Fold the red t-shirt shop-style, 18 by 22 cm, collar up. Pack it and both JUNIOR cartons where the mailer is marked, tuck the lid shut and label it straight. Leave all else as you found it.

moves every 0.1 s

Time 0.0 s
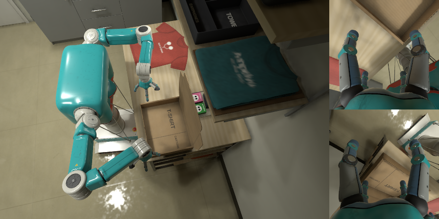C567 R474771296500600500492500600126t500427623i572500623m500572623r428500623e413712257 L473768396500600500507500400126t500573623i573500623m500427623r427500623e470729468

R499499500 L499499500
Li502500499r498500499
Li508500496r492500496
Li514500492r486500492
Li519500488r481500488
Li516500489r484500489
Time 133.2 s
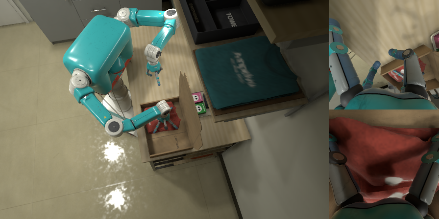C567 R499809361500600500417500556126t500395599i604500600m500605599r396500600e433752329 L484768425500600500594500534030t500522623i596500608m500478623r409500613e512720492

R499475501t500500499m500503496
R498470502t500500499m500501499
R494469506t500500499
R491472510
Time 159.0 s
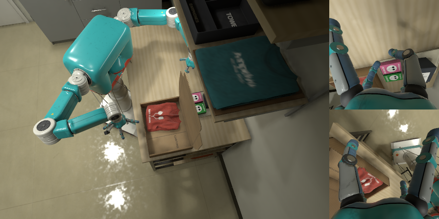C567 R438768339500600500480500598126t500427623i595500609m500573623r404500609e370712313 L544773437500600500575500567030t500522623i596500608m500478623r409500613e515727504

R496498499 L502498502 B498500494
R494499499 L503499501 B497500491
R494499499500501500500 L503499502 B495500489
R494498499 L504498504500499500500 B494499487
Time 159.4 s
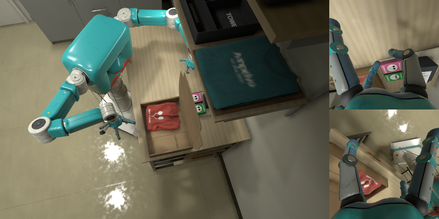C567 R432768338500600500484500599126t500427623i595500609m500573623r404500609e364712315 L544773435500600500576500565030t500522623i596500608m500478623r409500613e515727502

R494498499500501500500 L506498506500498500500 B493499486
R495499498500501500500 L507499506500498500500 B492499484
R495499498 L508498508500497500500 B492498482
R495499498500501500500 L509498509500497500500 B491497480
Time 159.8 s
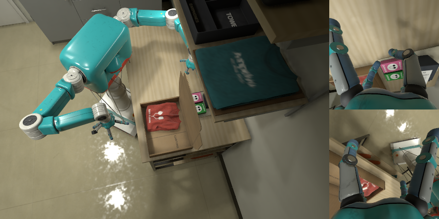C567 R423768338500600500489500599126t500427623i595500609m500573623r404500609e354712319 L544773434500600500576500565030t500522623i596500608m500478623r409500613e514727500

R496499498 L510499510500497500500 B490497478
R494498499500501500500 L510499511500497499500 B489496475
R493498499 L510498510500497499500 B489496472
R493499498500502499500 L510498510500497500500 B488495469
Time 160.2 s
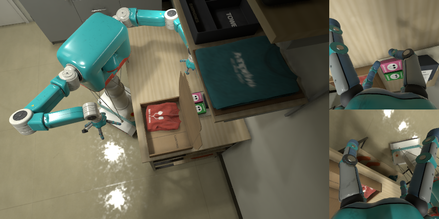C567 R411768339500600500496500600126t500427623i595500609m500573623r404500609e341712325 L544773433500600500576500564030t500522623i596500608m500478623r409500613e513727500

R493499498 L511499509500497500500 B488495467
R493498499500501500500 L511499511500497500500 B488494462
R493498498500501500500 L512498511500497500500 B487493462
R494499499500501500500 L513498513500496500500 B487493460
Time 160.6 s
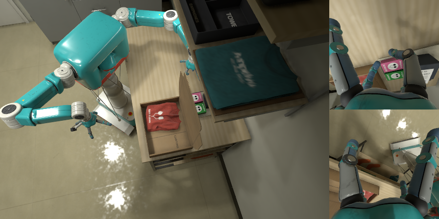C567 R397768340500600500503500600126t500427623i595500609m500573623r404500609e326712333 L544773432500600500577500564030t500522623i596500608m500478623r409500613e511727498

R494499500500501500500 L512498514500496500500 B487492457
R494499499 L512499513500496500500 B487491458
R497499499 L513499516500495500500 B487491457
R497498499 L512498516500495499500 B487490457
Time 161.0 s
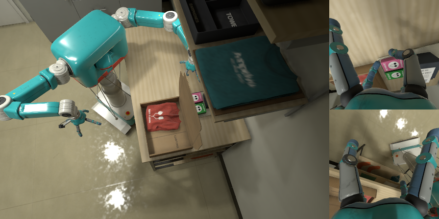C567 R384768343500600500510500599126t500427623i595500609m500573623r404500609e311712342 L543773430500600500577500563030t500522623i596500608m500478623r409500613e511727496

L512498516500496499500 B487489458
R498499499 L512499517500496500500 B487488458
R498499499 L512499517500496500500 B488488458
L511498516500496500500 B488487458
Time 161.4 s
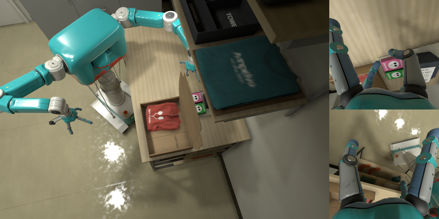C567 R370768347500600500518500598126t500427623i595500609m500573623r404500609e299712352 L543773430500600500578500563030t500522623i596500608m500478623r409500613e510727495

R499499499 L510498515500496500500 B488486462
R501499500 L510499517500496500500 B489486461
R500498500 L509498516500496500500 B490485463
R502499498 L509498515500496500500 B491484467
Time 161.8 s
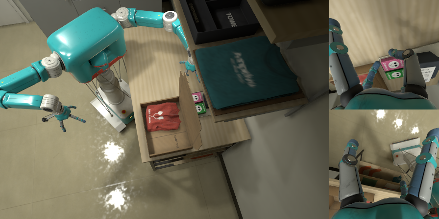C567 R361768350500600500524500597126t500427623i595500609m500573623r404500609e290712360 L543773430500600500577500563030t500522623i596500608m500478623r409500613e510727495

R504499499500499500500 L509499517500496500500 B491483470
R504499500500498500500 L507498516500497500500 B492482474
R504498499 L506498516500497500500 B493482474
R503499498500499500500 L504499512500497500500 B494481479
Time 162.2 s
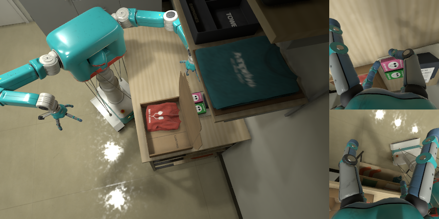C567 R357768352500600501526499596126t500427623i595500609m500573623r404500609e285712365 L543773431500600500577500564030t500522623i596500608m500478623r409500613e511727496

R505499499499498500500 L504499513500497500500 B494481483
R506498499499498500500 L503498513500497500500 B495480487
R506498499 L502498512
R505499498500499500500 L502499511500498500500
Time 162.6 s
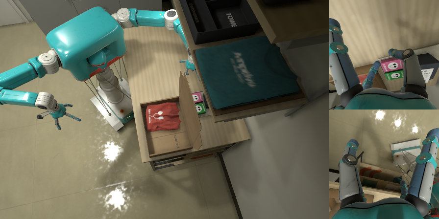C567 R355768353500600500527500596126t500427623i595500609m500573623r404500609e284712366 L543773432500600500577500564030t500522623i596500608m500478623r409500613e513727498

R506499499500498500500 L502499514500498500500 B499479496
R504498500 L501498517500498500500 B500479495
L499498516500498500500 B501478497
R501499499 L499498518500497500500 B501477496
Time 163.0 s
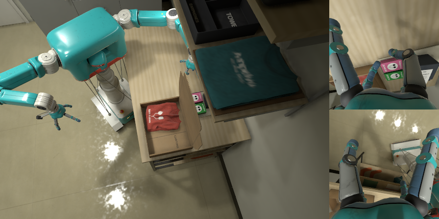C567 R355768352500600500528500596126t500427623i595500609m500573623r404500609e283712367 L544773433500600500576500564030t500522623i596500608m500478623r409500613e515726500

R499499500 L499498519500497500500 B502477495
R497499501 L499499520500497500500 B503477491
R494499501 L498499519500498500500 B504476490
R496499500 L498499523500497500500 B505475490
